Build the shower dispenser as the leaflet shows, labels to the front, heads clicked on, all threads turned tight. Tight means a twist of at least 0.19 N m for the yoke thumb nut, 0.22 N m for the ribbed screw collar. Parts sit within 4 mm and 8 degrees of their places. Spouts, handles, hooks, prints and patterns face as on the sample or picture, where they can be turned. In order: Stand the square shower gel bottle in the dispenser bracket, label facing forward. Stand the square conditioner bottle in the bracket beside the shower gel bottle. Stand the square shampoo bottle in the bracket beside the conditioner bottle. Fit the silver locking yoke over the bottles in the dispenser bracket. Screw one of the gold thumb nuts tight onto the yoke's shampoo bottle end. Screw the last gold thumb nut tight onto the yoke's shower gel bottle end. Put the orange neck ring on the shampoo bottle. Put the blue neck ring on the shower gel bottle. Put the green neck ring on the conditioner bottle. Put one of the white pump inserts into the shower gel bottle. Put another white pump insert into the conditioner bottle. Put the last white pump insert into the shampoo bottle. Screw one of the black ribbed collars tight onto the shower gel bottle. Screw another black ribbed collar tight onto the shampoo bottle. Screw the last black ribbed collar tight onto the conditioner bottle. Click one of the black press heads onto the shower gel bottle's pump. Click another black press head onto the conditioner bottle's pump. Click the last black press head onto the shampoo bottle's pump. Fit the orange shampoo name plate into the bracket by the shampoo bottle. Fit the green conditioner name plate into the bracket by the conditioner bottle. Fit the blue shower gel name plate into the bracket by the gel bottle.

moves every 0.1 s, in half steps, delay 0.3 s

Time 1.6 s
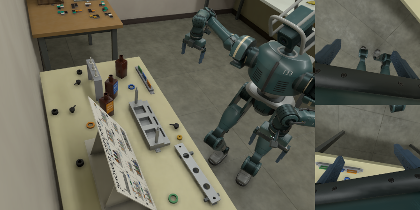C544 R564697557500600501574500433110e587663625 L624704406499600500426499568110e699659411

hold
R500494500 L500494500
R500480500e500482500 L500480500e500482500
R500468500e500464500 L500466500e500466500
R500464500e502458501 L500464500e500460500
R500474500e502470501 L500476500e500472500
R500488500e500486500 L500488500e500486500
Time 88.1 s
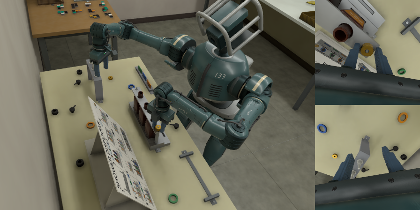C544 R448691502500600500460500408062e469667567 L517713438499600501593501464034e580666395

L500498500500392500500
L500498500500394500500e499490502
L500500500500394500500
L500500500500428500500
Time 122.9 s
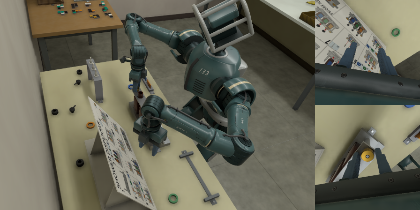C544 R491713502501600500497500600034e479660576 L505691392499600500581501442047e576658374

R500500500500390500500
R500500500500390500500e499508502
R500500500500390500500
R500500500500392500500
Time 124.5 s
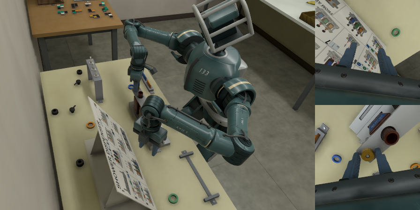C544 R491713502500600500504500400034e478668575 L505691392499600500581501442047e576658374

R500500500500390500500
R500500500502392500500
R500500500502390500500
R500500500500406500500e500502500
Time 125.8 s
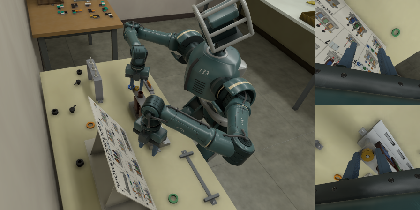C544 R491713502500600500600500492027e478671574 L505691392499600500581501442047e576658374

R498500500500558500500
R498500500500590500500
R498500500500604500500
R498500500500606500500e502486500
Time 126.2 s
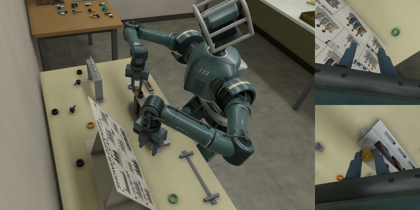C544 R491713502501600500596500473026e478670574 L505691392499600500581501442047e576658374

R498500500500606500500
R498500500500606500500
R498500500500606500500
R498500500500606500500
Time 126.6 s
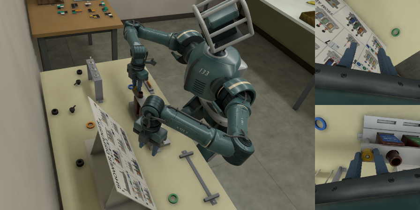C544 R491713502501600500542500409026e478669575 L505691392499600500581501442047e576658374

R498500500500608500500
R498500500500606500500e502486500
R498500500500608500500
R498500500500606500500
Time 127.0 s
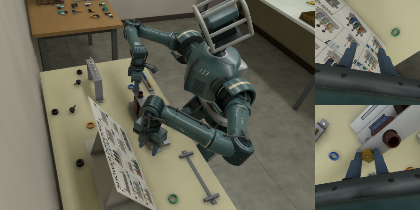C544 R491713501501600500475500403026e478668575 L505691392499600500581501442047e576658374

R498500500500606500500
R498500500500606500500
R498500500500606500500e502486501
R498500500500604500500
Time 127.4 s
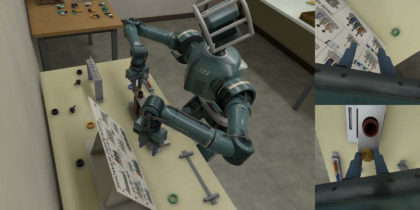C544 R491713501501600500409501459026e478666575 L505691392499600500581501442047e576658374

R498500500500606500500
R498500500500606500500
R498500500500606500500
R498500500500606500500e502488501
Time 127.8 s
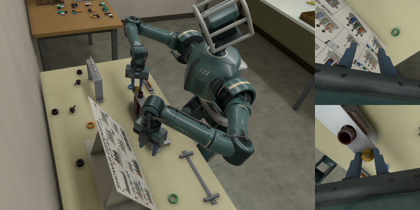C544 R491713501501600500403501526026e479664575 L505691392499600500581501442047e576658374

R500500500500606500500
R500500500500600500500
R500500500500584500500
R500500500500566500500
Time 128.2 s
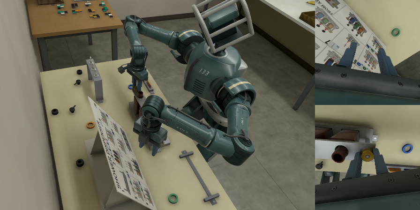C544 R491713501501600500450500586026e479662576 L505691392499600500581501442047e576658374

R500500500500562500500e502488501
R500500500500562500500
R500500500500562500500
R500500500500562500500
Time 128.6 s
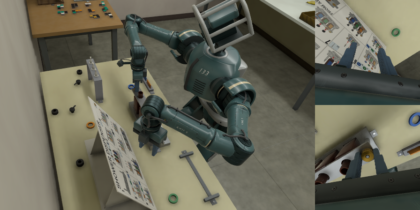C544 R491713502501600500502500600026e479660576 L505691392499600500581501442047e576658374

R500500500500562500500
R500500500500486500500
hold
hold
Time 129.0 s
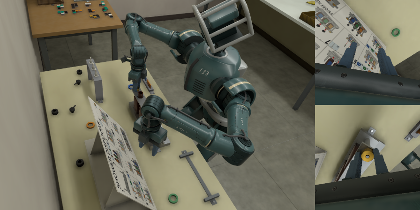C544 R491713502501600500545499590027e479659576 L505691392499600500581501442047e576658374

hold
hold
R500500500500498500521
hold
R500500500500498500500
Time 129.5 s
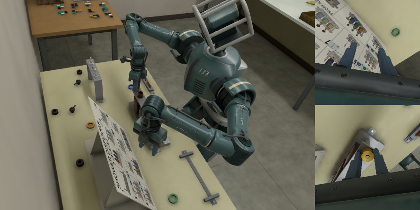C544 R491713502501600500530499595026e479660576 L505691392499600500581501442047e576658374

hold
R500494500
R500478500
R493462496500498500500
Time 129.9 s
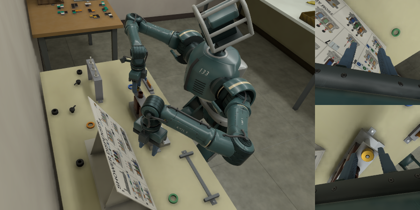C544 R491713502501600500529499596047e479660576 L505691392499600500581501442047e576658374

R474456480500494500500
R452464465500492500500
R434490453500486500500
R425518449500482500500e488506452
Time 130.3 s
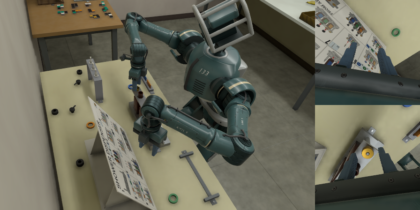C544 R490708501501600500528500596047e479657574 L505691392499600500581501442047e576658374

R424538447500480500500
R424546447500480502500
R424550447499480502500
R427550449498480500500
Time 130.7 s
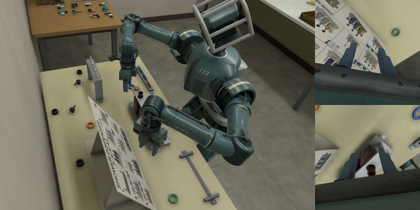C544 R476707491501600501517499599047e477658564 L505691392499600500581501442047e576658374

R427552449498478500500
R427552449500480502500
R427552449500480502500
R432548452499482502500
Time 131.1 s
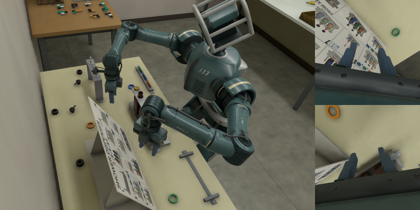C544 R460717479502600500502500600047e475664551 L505691392499600500581501442047e576658374

R440544458498486500500
R450536465499490502500
R460528473499494502500
R473520482
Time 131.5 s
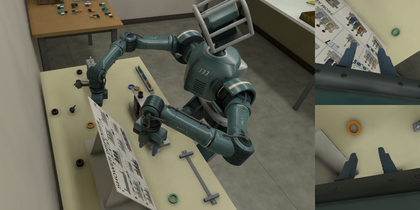C544 R444729467502600500487500599047e477670534 L505691392499600500581501442047e576658374

hold
R497502497
hold
hold
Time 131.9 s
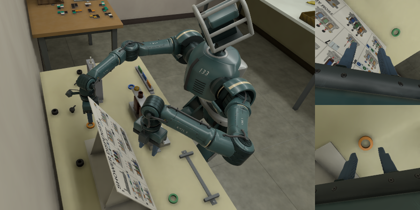C544 R438733463501600500485500599047e479673526 L505691392499600500581501442047e576658374

R498516499500500500510
R495534497
R497548497502502500500
R500548498
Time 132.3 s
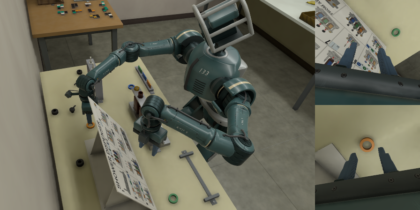C544 R437734463501600500484500599048e479674525 L505691392499600500581501442047e576658374

R500540500
R499530502
R500516500
hold
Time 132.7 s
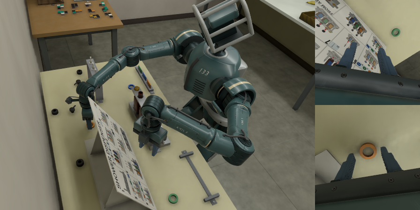C544 R437744463501600501485500599057e481679523 L505691392499600500581501442047e576658374

hold
hold
R500500500500500500476
hold
hold
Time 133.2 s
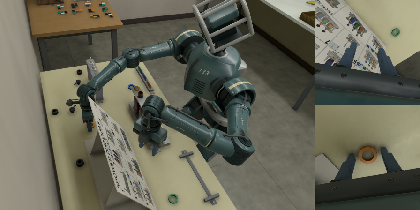C544 R437746463501600500485500599057e481680523 L505691392499600500581501442047e576658374

hold
hold
hold
hold
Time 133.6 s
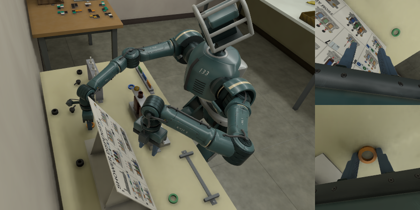C544 R437746463501600500485500599038e481680523 L505691392499600500581501442047e576658374

hold
R500480500
R500456500
R500428500
R504414499500498500500
R514402497
R524398496500498500500
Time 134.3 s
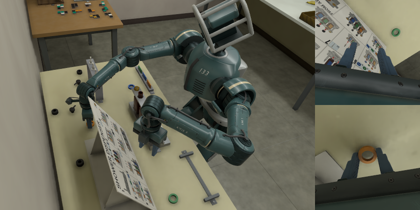C544 R437737463501600501485500599038e480675524 L505691392499600500581501442047e576658374

R540404494500496500500
R558414491
R575432487502496500500
R587448486
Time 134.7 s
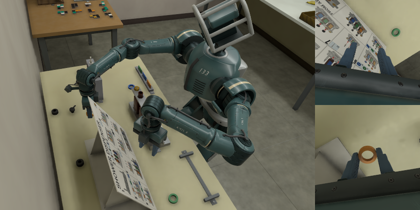C544 R441718462500600500484500599038e479664527 L505691392499600500581501442047e576658374

R599464483500498498500
R601478482500498498500
R605490481501496498500
R607496481
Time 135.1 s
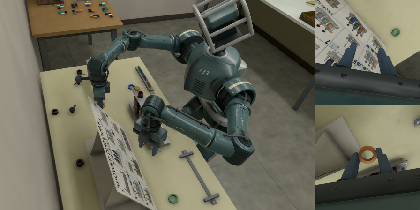C544 R458704459500600501481499598038e479657531 L505691392499600500581501442047e576658374

R607498483500498500500e508484490
R605498481500496500500
R605500481
R601502482500498498500
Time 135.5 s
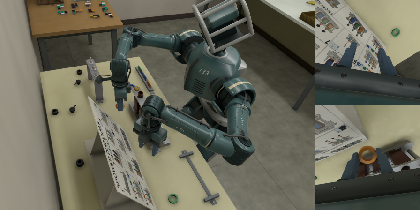C544 R483702455500600501479499598038e480655530 L505691392499600500581501442047e576658374

R591506485500498498500
R577508486
R553514490
R531520494
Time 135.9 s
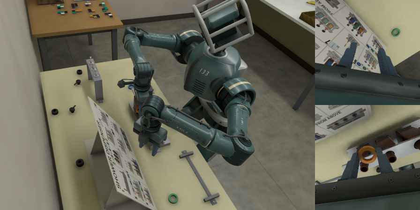C544 R505702452500600501477499597038e483653523 L505691392499600500581501442047e576658374

hold
R504504499
R500500500
hold
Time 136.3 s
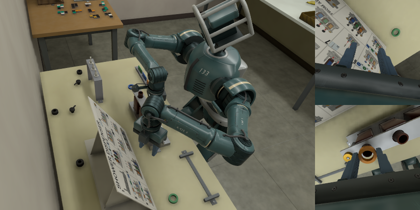C544 R513705450500600501477499597038e485653519 L505691392499600500581501442047e576658374

hold
R500504500
R500508500
R500510500
R500510500
R498510500
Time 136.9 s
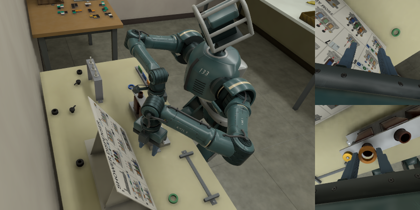C544 R513706450500600501477499597038e484654520 L505691392499600500581501442047e576658374

R498512500
R500512500
R500512500
R500512500
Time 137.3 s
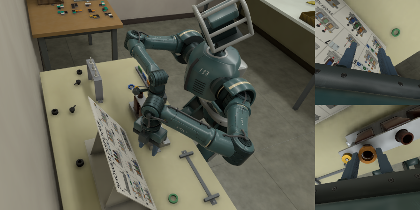C544 R513708450501600501477499597038e484655520 L505691392499600500581501442047e576658374

R500512500
R500510500
R500510500
R500512500
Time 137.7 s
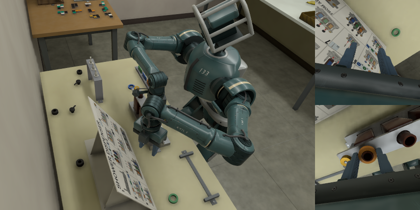C544 R513711450500600501477499597038e484656519 L505691392499600500581501442047e576658374

R500512500
hold
hold
R500500500
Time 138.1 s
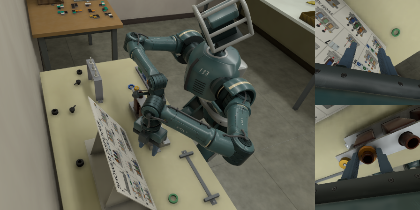C544 R513713450501600501477499597038e484657519 L505691392499600500581501442047e576658374

hold
hold
hold
R500500500500500500519
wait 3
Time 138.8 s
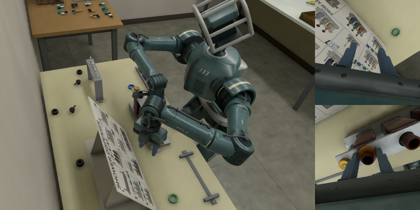C544 R513713450501600501477499597043e484657519 L505691392499600500581501442047e576658374

R500492500
R500474500
R498452507
R490432527500498500500
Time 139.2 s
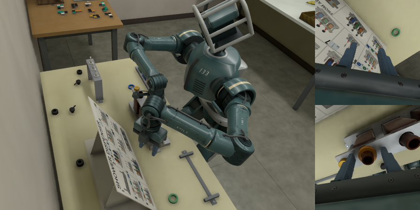C544 R513713450501600501477499597057e484657519 L505691392499600500581501442047e576658374

R482432552
R475452579500496500500
R468474599500496500500
R465492606500496500500
